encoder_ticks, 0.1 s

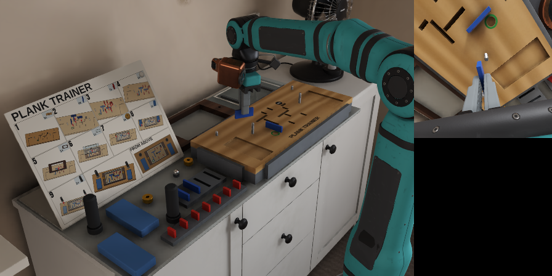R joints -5 -9 111 1 78 -80, 554 47 143, 0 1 -100, -100 9 0, 6. Camera -563 661 792, 79 -35 -50, -42 -91 -3
1989,1941,3311,2056,2941,1139,6

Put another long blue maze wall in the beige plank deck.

2032,1960,3284,2050,2947,973,0
